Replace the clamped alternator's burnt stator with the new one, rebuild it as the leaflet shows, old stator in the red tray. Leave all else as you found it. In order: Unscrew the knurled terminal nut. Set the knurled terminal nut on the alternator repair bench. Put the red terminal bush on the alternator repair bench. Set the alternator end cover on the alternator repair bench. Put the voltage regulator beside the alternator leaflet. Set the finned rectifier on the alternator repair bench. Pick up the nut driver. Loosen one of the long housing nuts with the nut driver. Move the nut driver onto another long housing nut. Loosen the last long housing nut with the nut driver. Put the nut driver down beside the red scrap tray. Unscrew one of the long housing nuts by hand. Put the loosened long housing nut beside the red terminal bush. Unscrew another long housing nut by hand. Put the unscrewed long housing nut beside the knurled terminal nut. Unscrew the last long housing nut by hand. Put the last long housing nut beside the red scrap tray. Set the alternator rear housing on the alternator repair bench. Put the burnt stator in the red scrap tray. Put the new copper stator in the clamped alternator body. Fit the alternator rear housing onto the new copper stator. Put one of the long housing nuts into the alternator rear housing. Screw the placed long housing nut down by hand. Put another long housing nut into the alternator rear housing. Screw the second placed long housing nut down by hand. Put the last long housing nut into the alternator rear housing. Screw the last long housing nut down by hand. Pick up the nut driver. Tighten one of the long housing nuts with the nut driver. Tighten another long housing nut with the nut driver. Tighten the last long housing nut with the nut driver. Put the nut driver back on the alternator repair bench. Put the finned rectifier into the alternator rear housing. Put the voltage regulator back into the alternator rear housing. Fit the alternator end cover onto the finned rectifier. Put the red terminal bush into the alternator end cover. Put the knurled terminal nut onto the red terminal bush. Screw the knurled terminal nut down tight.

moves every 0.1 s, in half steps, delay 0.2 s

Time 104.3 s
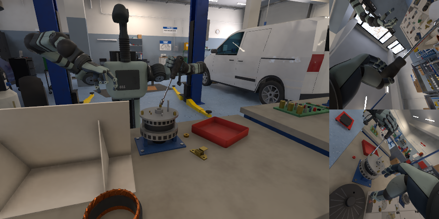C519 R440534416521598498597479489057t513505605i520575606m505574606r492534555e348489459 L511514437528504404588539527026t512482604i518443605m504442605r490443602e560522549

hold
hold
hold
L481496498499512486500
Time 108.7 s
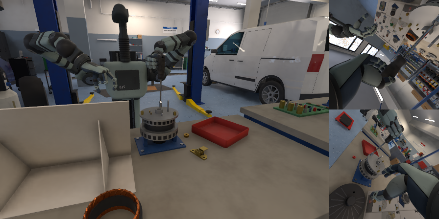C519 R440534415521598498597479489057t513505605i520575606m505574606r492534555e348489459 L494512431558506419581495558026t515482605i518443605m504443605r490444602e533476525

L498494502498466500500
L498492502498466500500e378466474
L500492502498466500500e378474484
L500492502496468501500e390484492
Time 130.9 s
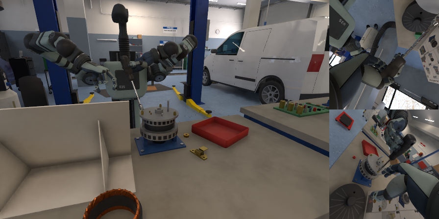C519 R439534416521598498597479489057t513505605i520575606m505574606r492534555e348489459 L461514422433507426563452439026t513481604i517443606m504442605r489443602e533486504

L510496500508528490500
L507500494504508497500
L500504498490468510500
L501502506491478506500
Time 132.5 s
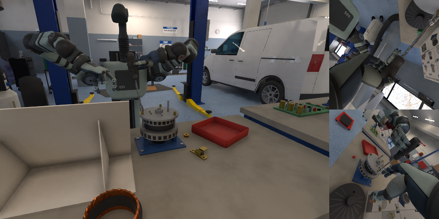C519 R439535415521598498597479489057t513505605i520575606m505574606r492534555e348489459 L469511415436505423572469438026t513481604i517442606m503443605r489444602e536490502

L524504479513490514500
L518506488512464518500
L517506494511490514500
L514502491508528509500
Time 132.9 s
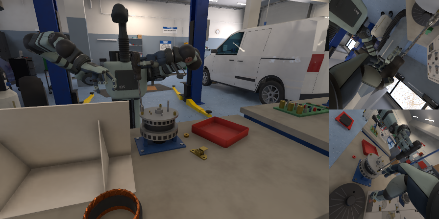C519 R439535415521598498597479489057t513505605i520575606m505574606r492534555e348489459 L473510410430505429570482430026t512480604i517442606m504442605r489443602e537501494

L512502487505528503500
L504502497502502502500
L494500511502480500500
L495500513500470500500
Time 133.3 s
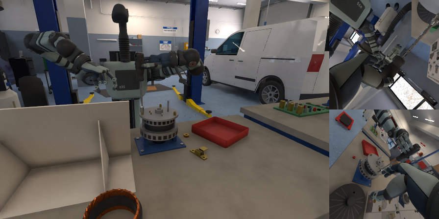C519 R439535415521598498597479489057t513505605i520575606m505574606r492534555e348489459 L477511408427505432568493427026t512481604i517442605m504443605r489443602e536510489

L496500509498468498500
L496500503500468498500
L496498503500466500500e507460544
L497498505500466500500t501468488
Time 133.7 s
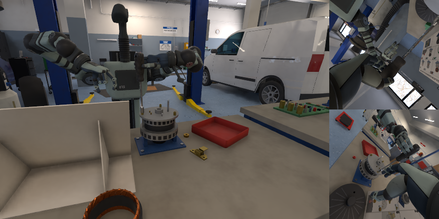C519 R439534416521598498597479489057t513505605i520575606m505574606r492534555e347489459 L476511409440505420580493440026t512481604i517443605m504443605r490443602e539499498

L497498507500466500500
L497498507500466498500i499519493m500510497
L495498505500466498500
L495498503500466500500
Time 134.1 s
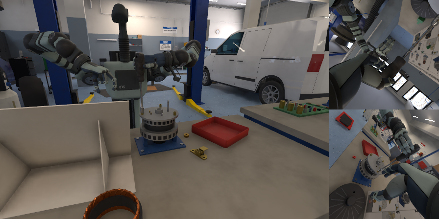C519 R439534415521598498597479489057t513505605i520575606m505574606r492534555e348489459 L476511409461505408592494461026t512483605i517444605m504444604r490445601e539491506

L497496505500472500500t501465487i501518494m500508498r500502500
hold
hold
L500498502498498500500
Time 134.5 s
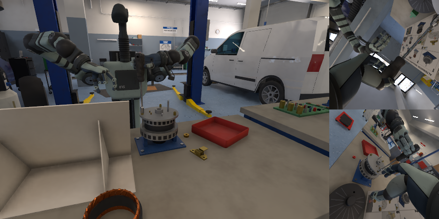C519 R439534415521598498597479489057t513505605i520575606m505574606r492534555e348489459 L476512409483506402598493482026t512483605i516444605m503444605r490445601e538485511

Lt501466487i500519493m501510497r500504499
hold
hold
hold
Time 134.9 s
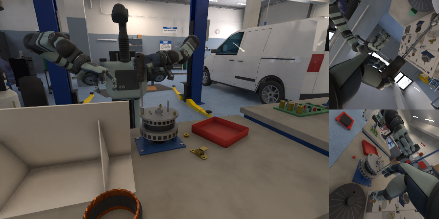C519 R439534415521598498597479489057t513505605i520575606m505574606r492534555e348489459 L476512409485505401599493484026t512482605i517443605m504443605r489444601e537485512

L498498502500486500500
L496498503502474500500
L495498505502468500500
L495498503500468500500
L495498503500468500500
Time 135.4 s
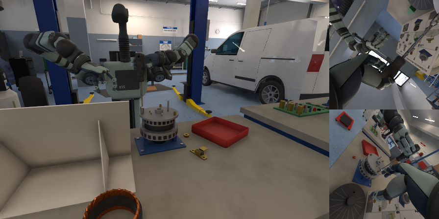C519 R439534415521598498597479489057t513505605i520575606m505574606r492534555e348489459 L476512408490505401599493490026t512482605i517443605m504443605r489444601e536483513

L494498501500468500500
L494498501500468500500
L496498503500472500500
L499498504500482500500
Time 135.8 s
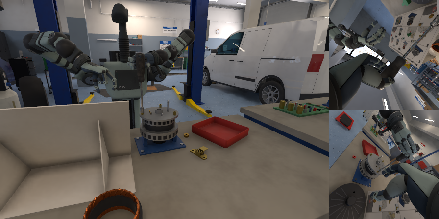C519 R439534415521598498597479489057t513505605i520575606m505574606r492534555e348489459 L476512408516505401598493516026t512482605i517443605m504443605r489444601e529476514

hold
hold
hold
L500498502500508500500
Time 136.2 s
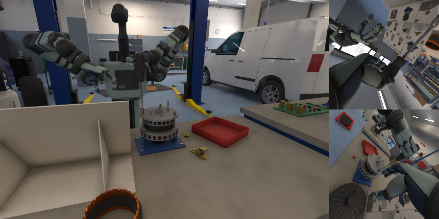C519 R439534415521598498597479489057t513505605i520575606m505574606r492534555e348489459 L475512409530505405595493529026t512482605i517443605m504443605r489444601e523472514

L501498504500514498500
L505498503500516498500
L505496505500516500500
L503484504
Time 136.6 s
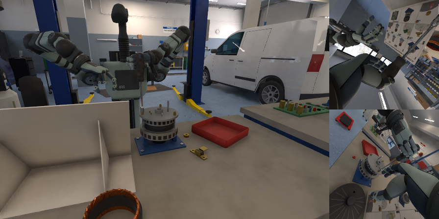C519 R439534415521598498597479489057t513505605i520575606m505574606r492534555e348489459 L475511409525505403597493524026t512482605i517443605m504443605r489444601e525474514

L501470504
L499466504
L499472504e500498508
L500482502
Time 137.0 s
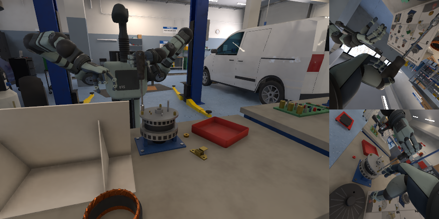C519 R439534415521598498597479489057t513505605i520575606m505574606r492534555e348489459 L476509409518505402598493518026t512482605i517443605m504443605r489444602e528475515

hold
hold
hold
hold
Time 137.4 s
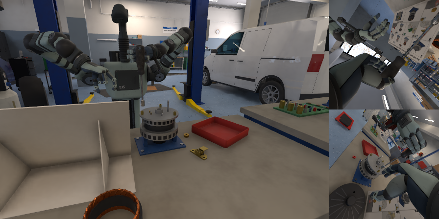C519 R439534415521598498597479489057t513505605i520575606m505574606r492534555e348489459 L476505409518505402598493518026t512482605i517443605m504443605r489444602e528474517

L499498504
L499498504
L496498503
hold
hold
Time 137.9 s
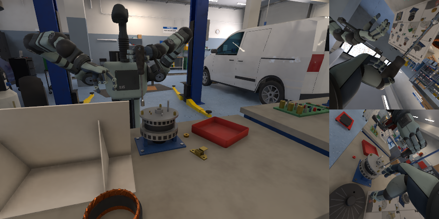C519 R439534415521598498597479489057t513505605i520575606m505574606r492534555e348489459 L476505409518505402598493518026t512482605i517443605m504443605r489444602e528474517

hold
L505500503504494501500
L507502505509486502500
L506502507513476503500
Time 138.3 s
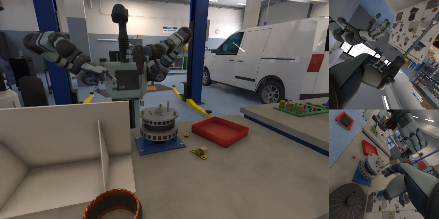C519 R439534415521598498597479489057t513505605i520575606m505574606r492534555e348489459 L475505409518505402598493518026t512482605i517443605m504443605r489444602e527474517

L507504507517470505500
L509504504518468507500e453474499
L511504504518466509500e463484491
L513506503518466510500e468490484
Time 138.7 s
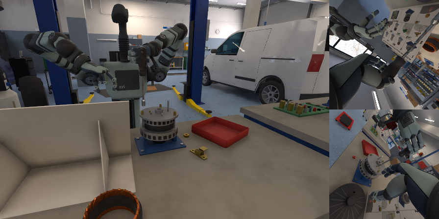C519 R439534415521598498597479489057t513505605i520575606m505574606r492534555e348489459 L478507409535516408594493534026t512482605i517443605m504443605r489444602e520469519

L513506503517466511500e469494480
L513504503517466511500e463492479
L511506506517466511500e456490483
L511504506515466513500
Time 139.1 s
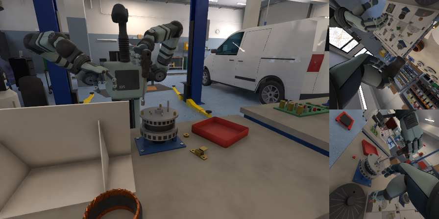C519 R439534415521598498597479489057t513505605i520575606m505574606r492534555e348489459 L481508410554530422583493555026t512482605i517443605m504443605r489444602e513466516

L513504503513466514500
L515504503513466514500
L515506503511466516500
L515506503511466516500
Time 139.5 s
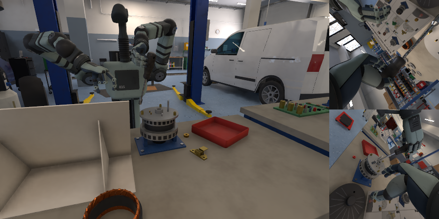C519 R439534415521598498597479489057t513505605i520575606m505574606r492534555e348489459 L484510411568544441568493573026t512482605i517443605m504443605r489444602e504464513

L515506503509468516500t502466486r501504499
L515506503510468518500
L515506503508466519500
L517506503506466519500
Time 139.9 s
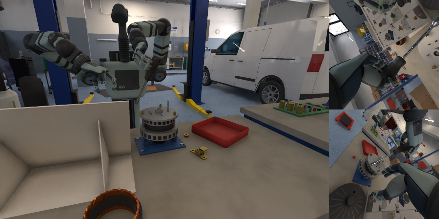C519 R439534415521598498597479489057t513505605i520575606m505574606r492534555e348489459 L487512412574556462549494587026t512482605i517443605m504443605r490444602e496465509

L517504503506466517500
L517504505504468520500
L517506505504468520500
L519506504502466520500
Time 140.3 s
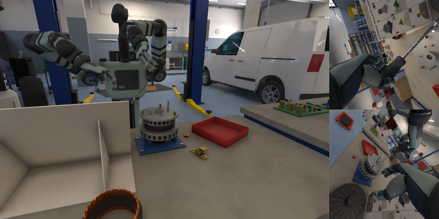C519 R439534415521598498597479489057t513505605i520575606m505574606r492534555e348489459 L490514412572567484527494596026t512482604i517443605m504443605r490444602e490466504

L519506504502466520500
L519506504500466518500
L519506504498468519500
L520506506496468519500
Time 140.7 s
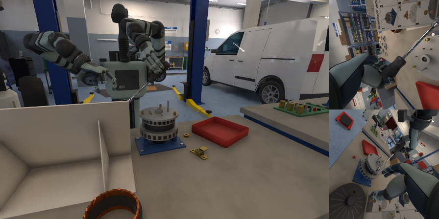C519 R439534415521598498597479489057t513505605i520575606m505574606r492534555e348489459 L493516413565576500506495600026t512482604i517443605m504443605r490444602e487469500

L522506506496468519500e487510486
L522508508496466519500e483508489
L522506508494466520500e489510488
L522508508492466520500e496510491
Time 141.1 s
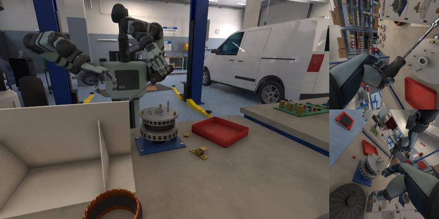C519 R439534415521598498597479489057t513505605i520575606m505574606r492534555e348489459 L497518414550585514480496598026t512482604i517443605m504443605r490444602e485472496

L524508507491466518500e500508492
L526510509489468517500e506506491
L526510509489468517500t503467487m500510496e509504494
L529512510489466517500e513504495
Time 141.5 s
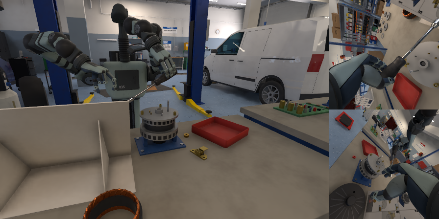C519 R439534415521598498597479489057t513505605i520575606m505574606r492534555e348489459 L501520415534592520457497590026t512482604i517443605m504443605r490444602e484473495

L527512511487466517500e514502497
L529514510487468515500e516500501
L531512512485468515500e521500502
L533514514484466513500e527500503
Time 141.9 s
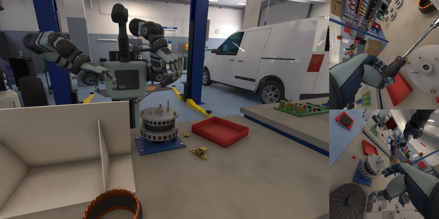C519 R439535415521598498597479489057t513505605i520575606m505574606r492534555e348489459 L506523416518597518436498577026t513482605i517443605m504443605r490444602e487473494

L536516515484466511500e526498505
L538518515484468511500e530498506
L544520515482468510500
L555528519482468510500
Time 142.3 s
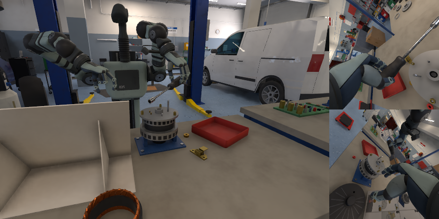C519 R439534415521598498597479489057t513505605i520575606m505574606r492534555e348489459 L512527418507599511421499562026t513482605i517443605m504443605r490444602e492472496

L568536523483468508500
L581542526487478505500
L590546529492488502500
L594548530
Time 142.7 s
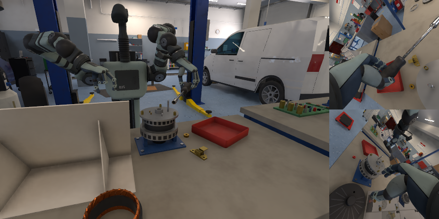C519 R439534415521598498597479489057t513505605i520575606m505574606r492534555e348489459 L525534421499600498408500540026t513482605i517443605m504443605r490444602e502472498

L590546529
L557528519
L520508508
hold
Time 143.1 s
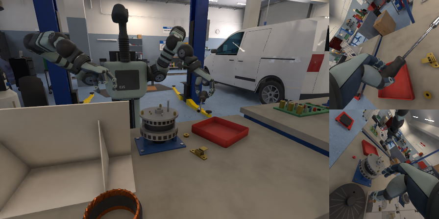C519 R439534415521598498597479489057t513505605i520575606m505574606r492534555e348489459 L543544427498600496407500537026t513482605i517443605m504443605r490444602e516475502

L496496503
L505502505
L539520512
L576538521
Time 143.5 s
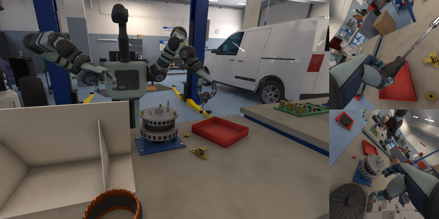C519 R439534415521598498597479489057t513505605i520575606m505574606r492534555e348489459 L544544427499600496407500537026t513482605i517443605m504443605r490444601e518475503

L596548529
L598550531t501466486m500510496r500503500
L594548530498500500500
L592546528
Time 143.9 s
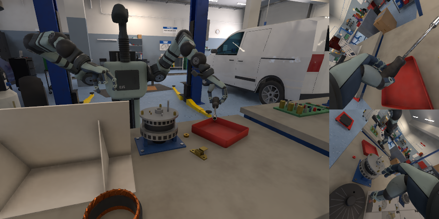C519 R439534415521598498597479489057t513505605i520575606m505574606r492534555e348489459 L560552431498600496407500537026t513482605i517443605m504443605r490444601e526479505

L593546528
L593548528
L593548528
L593548528
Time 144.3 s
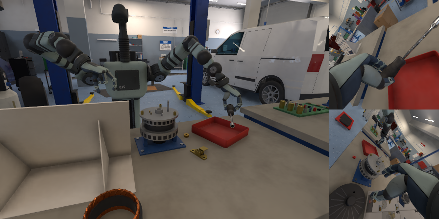C519 R439534415521598498597479489057t513505605i520575606m505574606r492534555e348489459 L577561436498600496407500537026t513482604i517443605m504443605r490444602e536486508

L594548530i500519494r500505499
L592548530
L587552527
L576554523
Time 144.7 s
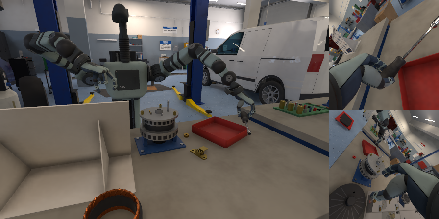C519 R439534415521598498597479489057t513505605i520575606m505574606r492534555e348489459 L597572441498600496407499537026t513482604i517443605m504443605r490444602e544495509

L548554515
L518548507
L500538502
L496526501t500474491i500515495m500508497r500504499
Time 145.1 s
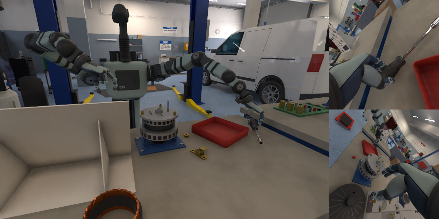C519 R440534415521598498597479489057t513505605i520575606m505574606r492534555e348489459 L613584446497600496407499537026t513481604i517443606m504443605r489444602e549507507

L496512501t500491498i500505499m500503499r500501500
Lt500501500i500499500m500499500r500499500
L498504502500500500500
Li500499500m500499500r500499500
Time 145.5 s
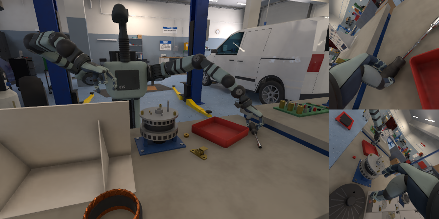C519 R439534416521598498597479489057t513505605i520575606m505574606r492534555e348489459 L613590446498600495407500537027t513483604i517442606m503443605r489444602e549511506

Lt500500499i500499500m500499500r500499500
Lt500502500i500497500m500497500r500497500
Lt500506500i500493500m500493500r500492500
Lt500507500i500491499m500490500r500489500
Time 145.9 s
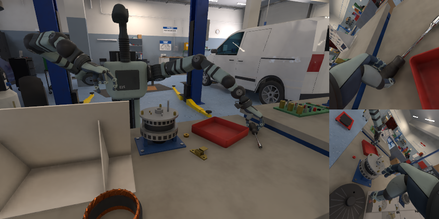C519 R440534415521598498597479489057t513505605i520575606m505574606r492534555e348489459 L614591446498600496407500537030t513484604i517440606m503441605r489442602e549511506

Lt500508500i501491499m500490500r500489500
Lt500507500i501492500m500492500r500491500
Lt500504500
Li500498500
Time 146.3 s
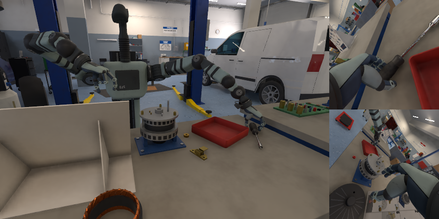C519 R439534415521598498597479489057t513505605i520575606m505574606r492534555e348489459 L613591446498600496407500537049t513492604i517430605m503430605r489430602e549511506

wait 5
L496496499
hold
hold
hold
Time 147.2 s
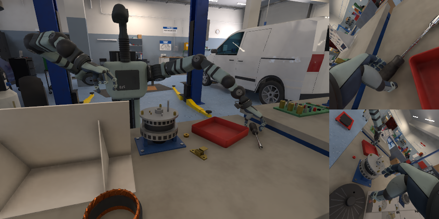C519 R440534415521598498597479489057t513505605i520575606m505574606r492534555e348489459 L613591446498600496407500537055t513494604i518427605m503427605r489426602e549511506

L498476502
L494452501t500497500i500502500m500502500r500502500
L469438498500504500500t500493500i500506500m500505500r500505500
L440440496502508500500t500490500i500509500m500509500r500508500e491448524
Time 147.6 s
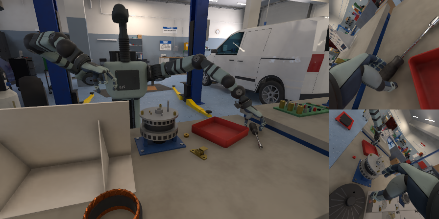C519 R440534415521598498597479489057t513505605i520575606m505574606r492534555e348489459 L613589445498600496407500537055t513494604i518427605m503427605r489426602e549510506

L417450493502510500500t500489500i500510500m500510500r500510500
L402462490502512500500t500489500i500511500m500511500r500511500
L396468489502512500500t500493500
L396468489502512500500t500493499i500504499m500503499r500506500
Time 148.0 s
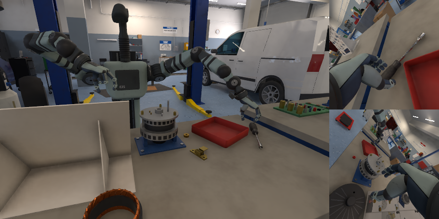C519 R439534416521598498597479489057t513505605i520575606m505574606r492534555e348489459 L605579444498600496408500540040t513487604i518434605m503433605r489432602e547499511

L398468488500512500500t500502500i500501500m500501500r500501500
L398468488500514500500t500499500i500502500m500503500r500503500
L396468489502514500500t500498500i500501500m500501500
L396468489502512500500t501483496i500508498m500505499
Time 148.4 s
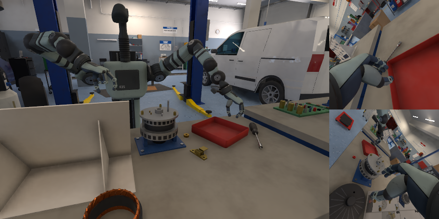C519 R439534415521598498597479489057t513505605i520575606m505574606r492534555e348489459 L581571442499600497413500549022t513477604i518443605m503442605r489443602e543490515

L398468488502512502500t500499500i500501500m500502500
L398468488502514502500t500497500i500502500m500502500e467474490
L398468488500514500500t499507502i500497501m500499500
L396468489500512500500
